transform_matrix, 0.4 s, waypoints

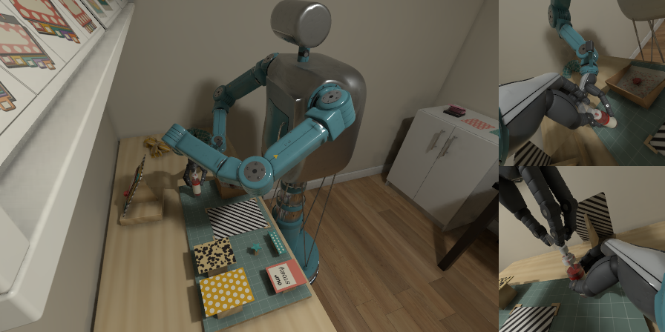R 460 8 893, 14 88 -45, 99 -15 1, 25, tips 16 26 124, 21 66 125, 4 66 126. L 461 13 982, -2 -3 -100, 23 97 -4, 17, tips 15 -29 124, 24 -61 126, 6 -61 125. Base. Camera 491 807 1550, -25 -77 -59, -96 29 3
right matrix: 0.057 0.989 0.140 0.460 0.448 -0.150 0.881 0.008 0.892 0.013 -0.452 0.893; gripper: 0.025; thumb: 0.016 0.026 0.124; index: 0.021 0.066 0.125; middle: 0.004 0.066 0.126
left matrix: -0.973 0.228 -0.023 0.461 0.229 0.973 -0.035 0.013 0.014 -0.039 -0.999 0.982; gripper: 0.017; thumb: 0.015 -0.029 0.124; index: 0.024 -0.061 0.126; middle: 0.006 -0.061 0.125
base: 0.000 0.000 0.000

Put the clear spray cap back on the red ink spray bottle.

right matrix: 0.057 0.989 0.139 0.460 0.448 -0.150 0.881 0.008 0.892 0.012 -0.452 0.893; gripper: 0.010; thumb: 0.017 0.053 0.115; index: 0.020 0.050 0.120; middle: 0.004 0.055 0.121
left matrix: -0.969 0.239 -0.057 0.462 0.244 0.960 -0.135 0.017 0.023 -0.144 -0.989 0.964; gripper: 0.002; thumb: 0.016 -0.045 0.119; index: 0.023 -0.052 0.123; middle: 0.006 -0.052 0.122
